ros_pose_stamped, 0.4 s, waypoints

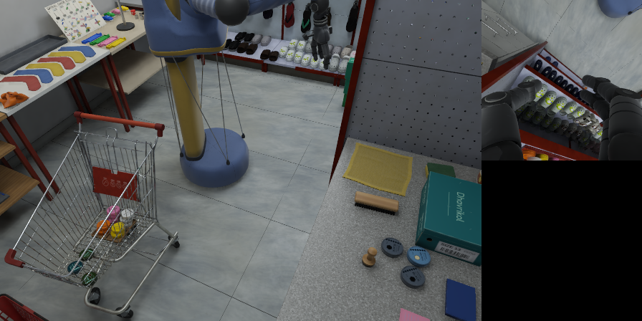R 661 -478 1143, 17 4 -99, -21 98 0, 72, tips 0 -48 176, 15 47 178, -15 47 178. Base. Camera 352 -1946 1893, -5 72 -69, 100 3 -5
pose: {position: {x: 0.6611, y: -0.4779, z: 1.1426}, orientation: {x: -0.107, y: 0.991, z: 0.009, w: 0.086}}
gripper: {position: 0.0721}
thumb: {thumb_x: 0.0000, thumb_y: -0.0479, thumb_z: 0.1764}
index: {index_x: 0.0152, index_y: 0.0466, index_z: 0.1779}
middle: {middle_x: -0.0152, middle_y: 0.0468, middle_z: 0.1778}
base: {forward: 0.0000, left: 0.0000, turn_left: 0.000}

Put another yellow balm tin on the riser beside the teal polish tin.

pose: {position: {x: 0.6612, y: -0.4773, z: 1.1430}, orientation: {x: -0.107, y: 0.990, z: 0.004, w: 0.089}}
thumb: {thumb_x: 0.0000, thumb_y: -0.0481, thumb_z: 0.1764}
index: {index_x: 0.0152, index_y: 0.0470, index_z: 0.1780}
middle: {middle_x: -0.0152, middle_y: 0.0472, middle_z: 0.1778}
base: {forward: -0.0688, left: -0.0249, turn_left: -0.210}
